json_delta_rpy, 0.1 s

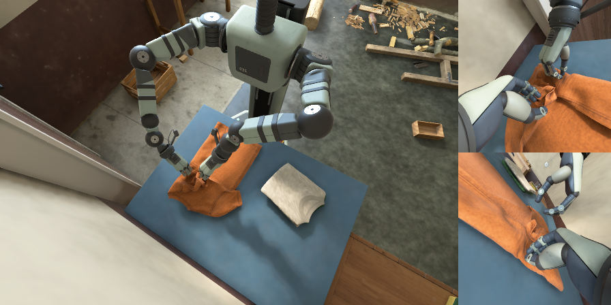R 561 -70 846, 6 24 -97, 21 94 25, 0, tips 13 35 104, 18 46 105, 3 45 105, -10 41 102. L 524 24 909, -4 -11 -99, -95 32 0, 21, tips 13 -24 104, 18 -56 105, 3 -58 105, -10 -57 102. Base. Camera 690 267 1748, -30 -23 -93, -51 86 -5

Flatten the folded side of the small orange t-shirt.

{"right": {"position": {"x": -0.1, "y": -0.4, "z": 0.0}, "rotation": {"roll": 0.8, "pitch": -0.3, "yaw": 0.2}}, "left": {"position": {"x": 5.5, "y": -7.6, "z": -4.7}, "rotation": {"roll": -0.5, "pitch": 0.2, "yaw": 1.7}, "grip": 0.19}}
